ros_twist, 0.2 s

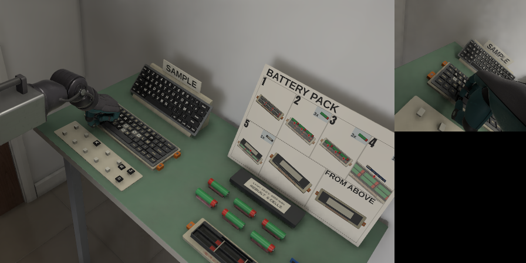R 748 119 16, -2 3 -100, 100 1 -1, 0, tips 18 35 104, 19 59 104, 7 33 76, -8 29 70, -17 30 61. Base. Camera 216 -596 811, 61 42 -67, 66 -75 12

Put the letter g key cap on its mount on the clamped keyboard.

twist: {linear: {x: 0.154, y: -0.122, z: -0.011}, angular: {x: 0.10, y: 0.00, z: -0.17}}
gripper: {position: 0.000}
thumb: {thumb_x: 0.000, thumb_y: 0.000, thumb_z: 0.000}
index: {index_x: 0.000, index_y: 0.000, index_z: 0.000}
middle: {middle_x: 0.000, middle_y: 0.000, middle_z: 0.000}
ring: {ring_x: 0.001, ring_y: 0.002, ring_z: -0.006}
little: {little_x: 0.000, little_y: 0.000, little_z: 0.000}
cmd_vel: {linear: {x: 0.000, y: 0.000}, angular: {z: 0.00}}
